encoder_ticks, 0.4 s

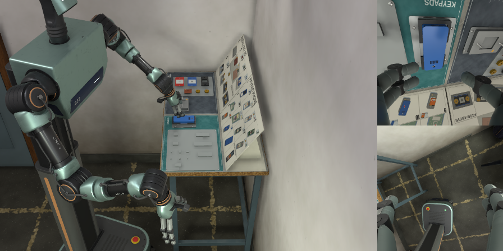R joints 23 11 95 23 -105 95, 565 -249 1113, 21 21 -96, 3 -98 -21, 126, tips 0 -75 146, 12 74 147, -12 74 147. L joints -39 49 102 12 -52 -41, 276 542 921, 24 37 -90, -38 88 27, 60, tips 0 39 137, 12 -38 139, -12 -38 139. Torso joints 945. Base. Camera 895 -1012 2269, -26 70 -66, 94 34 -1
2313,2170,3124,2314,854,3126,126,0,-75,146,12,74,147,-12,74,147,1601,2607,3205,2182,1451,1580,60,0,39,137,12,-38,139,-12,-38,139,945,0,0,2048

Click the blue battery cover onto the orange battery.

2314,2169,3122,2313,854,3125,126,0,-75,146,12,74,147,-12,74,147,1567,2477,3248,1804,1434,1725,60,0,39,138,12,-37,138,-12,-38,139,945,0,0,2048
